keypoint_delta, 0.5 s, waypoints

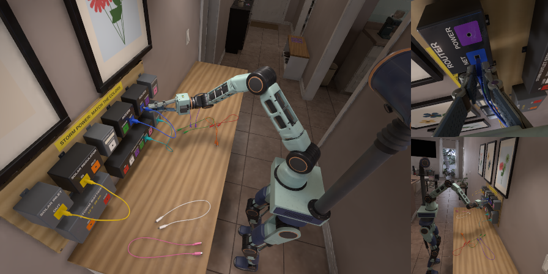R -219 633 802, -96 0 -29, 0 100 0, 11. Base. Camera 992, 5 71 70, 100 -7 0

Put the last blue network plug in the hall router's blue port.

R486500502499510502499489502 B500500500
